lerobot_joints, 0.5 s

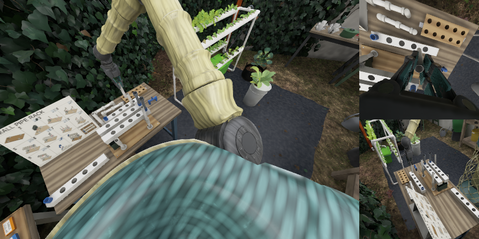R joints 122 25 19 80 -40 -49 24, 871 -348 263, 1 -1 -100, -12 -99 0, 15. Torso joints 796. Base. Camera 93 -57 852, 34 -44 -83, -80 -60 0
{"j1.pos": 121.6, "j2.pos": 25.2, "j3.pos": 18.7, "j4.pos": 80.4, "j5.pos": -40.1, "j6.pos": -49.2, "j7.pos": 23.8, "grip.pos": 14, "t1.pos": 796.3, "forward.pos": 0.0, "left.pos": 0.0, "turn_left.pos": 0.0}

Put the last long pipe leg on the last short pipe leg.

{"j1.pos": 131.0, "j2.pos": 20.9, "j3.pos": 17.2, "j4.pos": 96.7, "j5.pos": -40.4, "j6.pos": -44.1, "j7.pos": 34.2, "grip.pos": 0, "t1.pos": 797.0, "forward.pos": 0.0, "left.pos": 0.0, "turn_left.pos": 0.0}
